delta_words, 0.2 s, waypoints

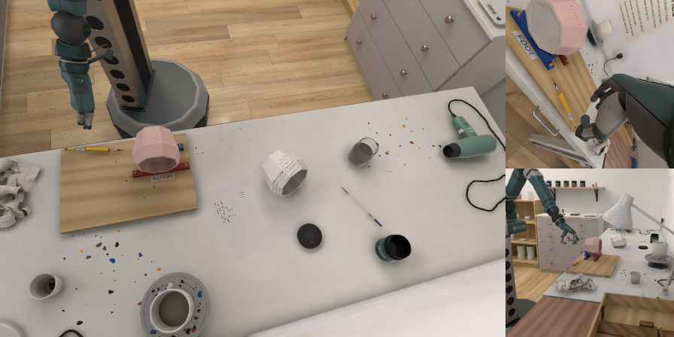R -383 754 450, -33 94 -10, 31 1 -95, 20, tips 17 22 107, 17 72 108, 6 43 74. Base. Camera 891, 11 91 39, 99 -12 0

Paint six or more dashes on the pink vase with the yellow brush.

done
